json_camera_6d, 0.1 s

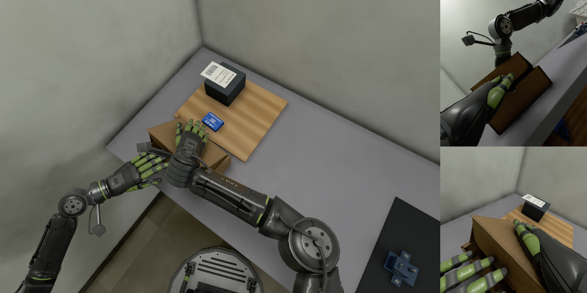R -124 11 691, -31 28 91, 33 -86 38, 29, tips 56 104 74, 27 144 97, 4 153 102, -17 145 97, -38 119 90. L -210 100 689, 55 0 83, -66 61 44, 30, tips 56 -104 74, 27 -143 97, 5 -154 101, -19 -143 99, -40 -125 83. Base. Camera 710, -5 -38 -92
{"right": {"position": [-0.124, 0.011, 0.691], "rotation": [-0.889, -0.422, -0.177, 0.332, -0.862, 0.383], "gripper": 0.029, "thumb": [0.056, 0.104, 0.074], "index": [0.027, 0.144, 0.097], "middle": [0.004, 0.153, 0.102], "ring": [-0.017, 0.145, 0.097], "little": [-0.038, 0.119, 0.090]}, "left": {"position": [-0.210, 0.100, 0.689], "rotation": [0.505, 0.795, -0.336, -0.665, 0.606, 0.436], "gripper": 0.030, "thumb": [0.056, -0.104, 0.074], "index": [0.027, -0.143, 0.097], "middle": [0.005, -0.154, 0.101], "ring": [-0.019, -0.143, 0.099], "little": [-0.040, -0.125, 0.083]}, "base": [0.000, 0.000, 0.000]}

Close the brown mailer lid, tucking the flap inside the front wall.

{"right": {"position": [-0.126, 0.015, 0.697], "rotation": [-0.895, -0.409, -0.176, 0.331, -0.875, 0.352], "gripper": 0.029, "thumb": [0.056, 0.105, 0.074], "index": [0.027, 0.144, 0.097], "middle": [0.005, 0.153, 0.102], "ring": [-0.017, 0.145, 0.097], "little": [-0.039, 0.119, 0.089]}, "left": {"position": [-0.212, 0.106, 0.693], "rotation": [0.502, 0.786, -0.362, -0.695, 0.615, 0.372], "gripper": 0.027, "thumb": [0.055, -0.104, 0.074], "index": [0.027, -0.144, 0.096], "middle": [0.003, -0.148, 0.107], "ring": [-0.018, -0.145, 0.097], "little": [-0.040, -0.125, 0.082]}, "base": [0.000, 0.000, 0.000]}
